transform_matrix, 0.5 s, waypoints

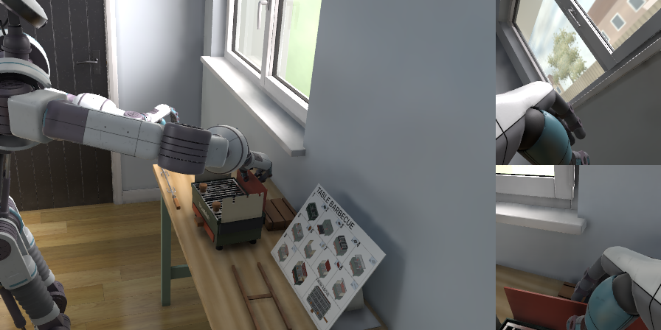R 775 -84 205, 7 48 -88, 100 -6 4, 19, tips 21 38 153, 30 77 154, 6 78 154. L 654 549 183, 60 41 -69, -56 -39 -73, 20, tips 21 -38 153, 30 -78 155, 6 -78 155. Base. Camera 43 -1601 1053, 38 82 -43, 92 -39 7
right matrix: 0.035 0.997 0.066 0.775 0.875 -0.063 0.479 -0.084 0.482 0.041 -0.875 0.205; gripper: 0.019; thumb: 0.021 0.038 0.153; index: 0.030 0.077 0.154; middle: 0.006 0.078 0.154
left matrix: 0.566 -0.564 0.601 0.654 -0.824 -0.391 0.409 0.549 0.004 -0.727 -0.686 0.183; gripper: 0.020; thumb: 0.021 -0.038 0.153; index: 0.030 -0.078 0.155; middle: 0.006 -0.078 0.155
base: 0.000 0.000 0.000

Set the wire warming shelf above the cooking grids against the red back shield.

right matrix: 0.031 0.997 0.075 0.772 0.878 -0.063 0.475 -0.098 0.478 0.051 -0.877 0.270; thumb: 0.022 0.038 0.153; index: 0.030 0.077 0.155
left matrix: 0.745 -0.512 0.429 0.694 -0.663 -0.641 0.386 0.521 0.077 -0.572 -0.817 0.145; gripper: 0.044; thumb: 0.022 -0.024 0.153; index: 0.030 -0.092 0.155; middle: 0.006 -0.092 0.155
base: 0.001 0.000 0.000
